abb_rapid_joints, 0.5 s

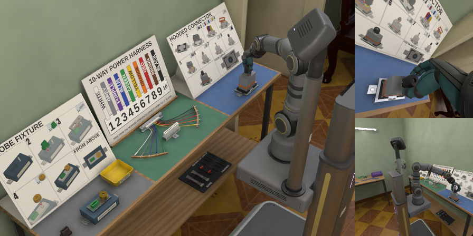R joints 19 -6 -15 120 -5 30 5, 401 -225 117, -1 1 -100, 81 -59 -1, 38, tips 13 14 105, 18 64 106, 3 65 106. Torso joints 416. Base. Camera -548 1381 1372, 50 -58 -64, -77 -63 -2
MoveAbsJ [19.2,-6.1,-14.9,119.8,-4.9,29.9,4.8], vmax, fine, tool0;
g_MoveTo 37.8;
Set_thumb [12.7,14.0,104.7];
Set_index [18.0,64.4,105.6];
Set_middle [3.4,64.5,105.7];
Set_torso [416.4];
Set_base [0.0,0.0,0.0];

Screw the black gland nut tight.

MoveAbsJ [19.3,8.3,-30.7,104.8,44.6,61.0,-88.1], vmax, fine, tool0;
g_MoveTo 38.0;
Set_thumb [12.6,14.2,104.8];
Set_index [18.1,64.4,105.5];
Set_middle [3.4,65.2,105.7];
Set_base [0.0,-0.1,0.0];
